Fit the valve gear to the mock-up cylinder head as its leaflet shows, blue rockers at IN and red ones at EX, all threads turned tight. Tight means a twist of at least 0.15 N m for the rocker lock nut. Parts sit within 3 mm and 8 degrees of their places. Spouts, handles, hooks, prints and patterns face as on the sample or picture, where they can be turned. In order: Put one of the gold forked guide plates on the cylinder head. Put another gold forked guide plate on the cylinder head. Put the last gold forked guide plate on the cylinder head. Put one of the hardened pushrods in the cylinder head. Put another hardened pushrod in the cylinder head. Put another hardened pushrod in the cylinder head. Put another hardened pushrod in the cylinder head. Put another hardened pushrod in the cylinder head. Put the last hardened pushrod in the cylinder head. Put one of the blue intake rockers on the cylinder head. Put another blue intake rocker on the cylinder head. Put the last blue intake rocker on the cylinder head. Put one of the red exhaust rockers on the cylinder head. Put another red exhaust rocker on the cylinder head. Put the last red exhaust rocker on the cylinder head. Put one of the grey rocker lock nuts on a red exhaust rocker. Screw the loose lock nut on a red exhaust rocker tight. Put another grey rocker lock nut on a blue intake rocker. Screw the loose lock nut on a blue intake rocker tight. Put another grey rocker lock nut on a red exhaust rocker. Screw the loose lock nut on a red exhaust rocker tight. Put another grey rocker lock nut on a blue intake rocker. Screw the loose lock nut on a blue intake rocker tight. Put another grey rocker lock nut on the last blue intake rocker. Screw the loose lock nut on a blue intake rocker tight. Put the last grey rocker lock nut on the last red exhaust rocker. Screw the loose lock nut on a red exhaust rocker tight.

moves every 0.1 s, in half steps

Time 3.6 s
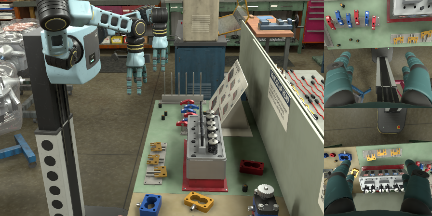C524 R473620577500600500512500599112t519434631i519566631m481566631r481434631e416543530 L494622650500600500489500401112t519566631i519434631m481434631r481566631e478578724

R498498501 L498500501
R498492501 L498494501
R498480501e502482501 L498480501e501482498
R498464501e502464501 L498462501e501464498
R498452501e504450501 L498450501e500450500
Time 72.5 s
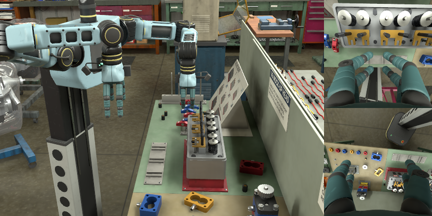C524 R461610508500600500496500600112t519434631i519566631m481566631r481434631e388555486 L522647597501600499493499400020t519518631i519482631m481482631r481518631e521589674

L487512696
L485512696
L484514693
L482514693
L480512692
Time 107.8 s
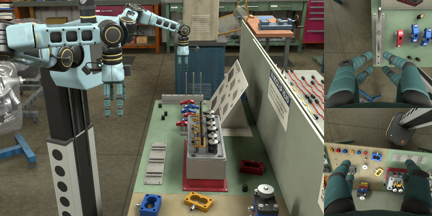C524 R461610508500600500496500600112t519434631i519566631m481566631r481434631e388555487 L524657750500600500493500400020t519518631i519481632m481482631r481518632e457576723

hold
hold
hold
L498508499
L498518499
L496536499e506518502
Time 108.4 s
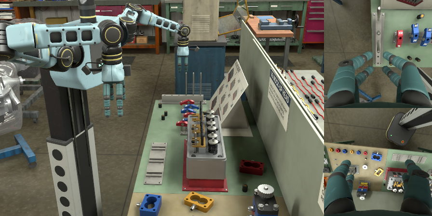C524 R461610508500600500496500600112t519434631i519566631m481566631r481434631e388555487 L524659750500600500493500400020t519518631i519481632m481482631r481518632e458576723

L496548499e510520501
L498546499e513514499
L499536498
L499520498
hold
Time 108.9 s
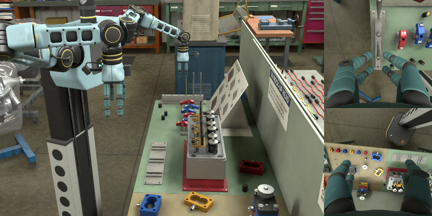C524 R461610508500600500496500600112t519434631i519566631m481566631r481434631e388555487 L524667750500600500493500400020t519518631i519481632m481482631r481518632e460579723

hold
L496500499
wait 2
Lt500495500i500506500m500506500r500494500
hold
Lt500495500i500506500m500506500r500494500
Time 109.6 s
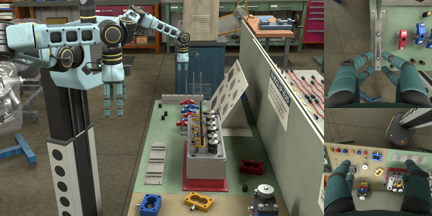C524 R461610508500600500496500600112t519434631i519566631m481566631r481434631e388555487 L524667750500600500493500400013t519514631i519485632m481486631r481514632e460579723

Lt500495500i500507500m500506500r500494500
Lt500495500i500506500m500506500r500494500
Lt500495500i500506500m500506500r500494500
Lt500498499i500503498m500502499r500498499
Lt500496498i500508496m500505497r500495497
Lt500493496i500513494m500509495r500490495
Lt500491496i500515493m500512494r500488494
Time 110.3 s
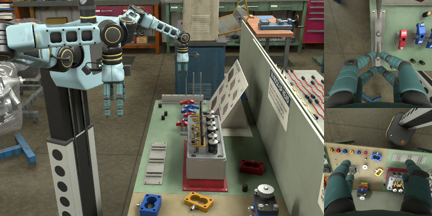C524 R461610508500600500496500600112t519434631i519566631m481566631r481434631e388555487 L524667750500600500493500400003t519510631i519490632m481494630r481506630e460579723

Lm500511495
Li500515493
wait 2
L498482499
L498466499
L498440499
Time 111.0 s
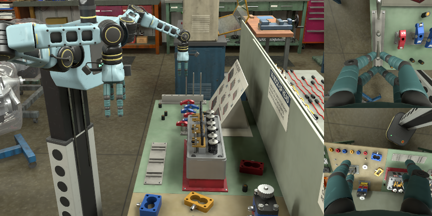C524 R461610508500600500496500600112t519434631i519566631m481566631r481434631e388555487 L524664750500600500493500400002t519510631i519491631m481494630r481506630e459578723

L498424499
L498422499
L496434499
L499458498
L498478499498500499500
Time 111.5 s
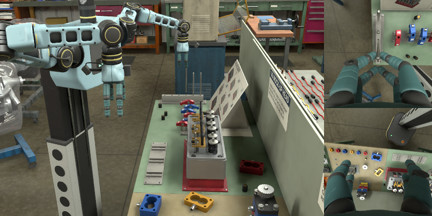C524 R461610508500600500496500600112t519434631i519566631m481566631r481434631e388555487 L524652750500600500493500400002t519510631i519491631m481494630r481506630e456575723

hold
hold
hold
L497494480e490500499
L498486456e484496499
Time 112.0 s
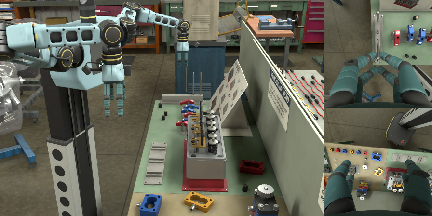C524 R461610508500600500496500600112t519434631i519566631m481566631r481434631e388555487 L524651749500600500494500400002t519510631i519491631m481494630r481506630e455575723

L498476412e471490498
L499468373e468484497
L500462342e472482496
L499458325e482486497
L497456316e494492498
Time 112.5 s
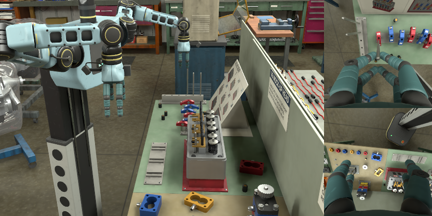C524 R461610508500600500496500600112t519434631i519566631m481566631r481434631e388555487 L524645722500600500493500400002t519510631i519491631m481494630r481506630e450572722

L498456314
L498456312
L498458312
L498458312
L498458312e599526497
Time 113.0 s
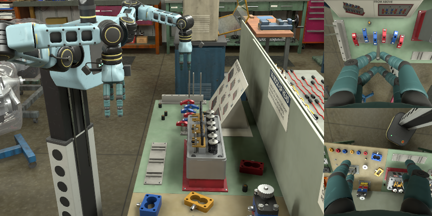C524 R461610508500600500496500600112t519434631i519566631m481566631r481434631e388555487 L524636685500600501493501400002t519510631i519491631m481494630r481506630e456571723

L498458314e622536488
L498456314e643546475
L500456313498500499500
L498456312
L498456312
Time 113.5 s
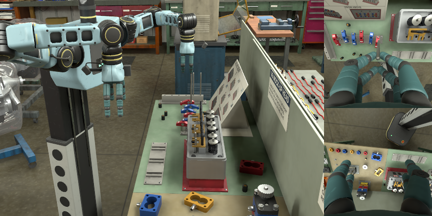C524 R461610508500600500496500600112t519434631i519566631m481566631r481434631e388555487 L524628648500600501494501400002t519510631i519491631m481494630r481506630e484580717

L498458312
L496464312e656536349
L496472312e635524335
L496482313e610502330
L496492320e584488331
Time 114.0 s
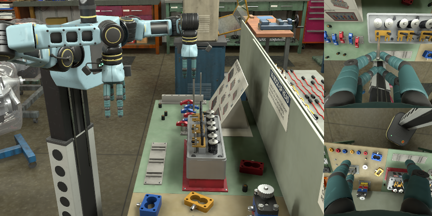C524 R461610508500600500496500600112t519434631i519566631m481566631r481434631e388555486 L524622611500600501494500400002t519510631i519491631m481494630r481506630e515587688

L497496339e560468351
L497498366e537468373
L498500406e522476411
L499498439
L500500471
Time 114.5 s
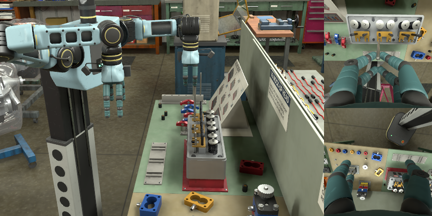C524 R461610508500600500496500600112t519434631i519566631m481566631r481434631e388555487 L524622588500600501493501400002t519510631i519491631m481494630r481506630e523582664

hold
hold
hold
hold
hold
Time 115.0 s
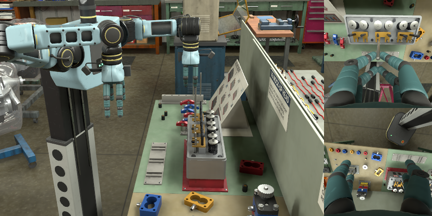C524 R461610508500600500496500600112t519434631i519566631m481566631r481434631e388555486 L524622587500600500494500400002t519510631i519491631m481494630r481506630e523582662

hold
L499498504
L500498506
hold
hold
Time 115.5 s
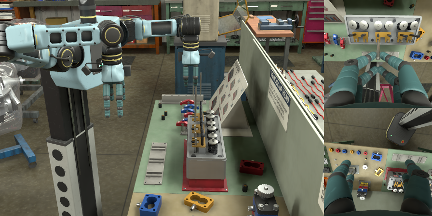C524 R461610508500600500496500600112t519434631i519566631m481566631r481434631e388555486 L524622588500600500494500400002t519510631i519491631m481494630r481506630e523582663

hold
hold
L497504503
L496510505
L496524507
